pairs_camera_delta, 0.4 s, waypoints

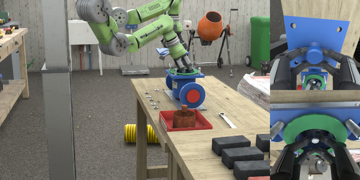R 250 -86 1729, 46 84 29, -14 -26 96, 16, tips 18 -15 147, 18 17 147, -18 6 143, -18 -5 143. L 202 -217 1936, 0 96 26, 99 -4 13, 16, tips 17 14 132, 18 -17 132, -18 -5 130, -18 5 129. Base. Camera 1315, -1 -96 -26

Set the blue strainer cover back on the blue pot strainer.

R: position x=+0 y=+0 z=-1 grip=+4 thumb thumb_x=+0 thumb_y=-2 thumb_z=+0 index index_x=+0 index_y=+3 index_z=+0 middle middle_x=+0 middle_y=+3 middle_z=+0 ring ring_x=+0 ring_y=-3 ring_z=+0 | L: position x=-1 y=-6 z=-2 rotation rx=+0.6 ry=+0.0 rz=+0.0 grip=-14 thumb thumb_x=+1 thumb_y=-19 thumb_z=-15 index index_x=+0 index_y=+28 index_z=-21 middle middle_x=+0 middle_y=+25 middle_z=-20 ring ring_x=+0 ring_y=-24 ring_z=-18 | base forward=+0 left=+0 turn_left=+0.0
